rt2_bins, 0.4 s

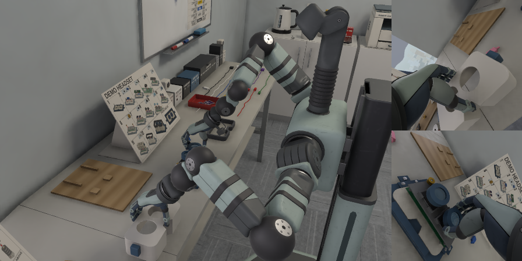R 451 13 83, 4 -4 -100, 97 22 3, 45, tips 13 11 104, 18 67 105, 4 70 105, -10 64 102. L 415 417 83, 2 1 -100, -100 0 -2, 74, tips 13 4 104, 17 -84 106, 3 -83 105, -10 -83 102. Base. Camera 46 1076 752, 31 -83 -47, -93 -37 3

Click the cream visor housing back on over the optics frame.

0 128 128 128 128 128 128 163 128 128 128 128 128 128 128 128 128 128 128 128 128 128 131 128 128 128 66 128 128 128 128 128 128 128 128 128 128 127 127 128 128 128
